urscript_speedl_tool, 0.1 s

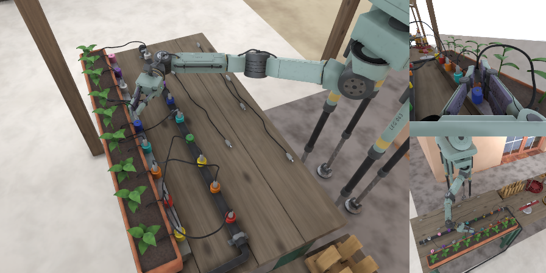R -228 701 687, -28 4 -96, -96 -1 28, 11. Base. Camera 841, 0 78 63, 100 0 0

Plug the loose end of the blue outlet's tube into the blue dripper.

speedl(in_tool([-0.050, 0.003, 0.008, 0.00, 0.00, 0.00]), a=5)
rq_move(255)
set_base([0.000, 0.000, 0.00])
